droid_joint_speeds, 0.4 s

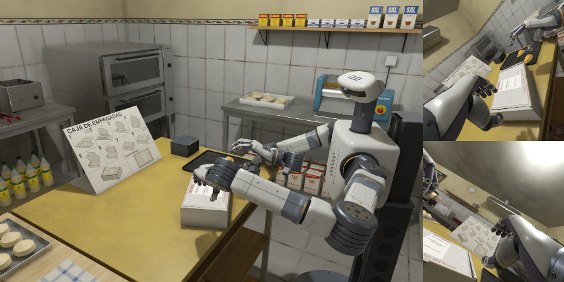R joints 65 3 -79 121 -34 -107 66, 504 78 1048, 88 0 -47, 47 0 88, 60, tips 15 9 124, 21 84 126, 4 84 126, -12 85 121, -28 87 109. L joints 107 72 -93 86 138 -65 -53, 561 335 1046, 17 -30 -94, -44 83 -35, 50, tips 13 -13 122, 23 -79 128, 4 -79 125, -13 -80 121, -28 -82 109. Torso joints 582. Base. Camera 388 1167 1568, 19 -91 -38, -98 -20 1

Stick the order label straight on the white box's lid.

[0.00, 0.00, 0.00, 0.00, 0.00, 0.00, 0.00, 0.37, 0.000, 0.000, 0.000, 0.000, 0.000, 0.000, 0.000, 0.000, 0.000, 0.000, 0.000, 0.000, 0.000, 0.000, 0.000, 0.01, 0.05, 0.05, -0.10, -0.03, -0.10, 0.00, 0.47, -0.001, 0.001, 0.003, -0.002, 0.006, -0.004, 0.000, 0.000, 0.000, 0.000, 0.000, 0.000, 0.000, 0.000, 0.000, 0.000, 0.000, 0.000, 0.000]
